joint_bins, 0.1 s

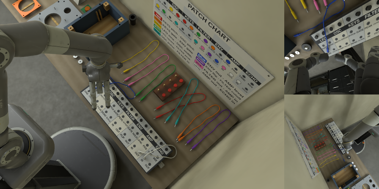R joints -7 28 -9 119 -4 53 106, 467 9 149, -20 5 -98, -62 -78 8, 16, tips 0 -21 158, 30 120 161, 0 19 160, -30 124 157. Torso joints 877. Base. Camera 311 -425 1184, 23 22 -95, 66 -75 -2

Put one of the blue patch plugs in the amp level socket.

132 136 130 122 129 139 120 26 128 128 128 128 128 128 128 128 128 128 128 128 128 128 128 128
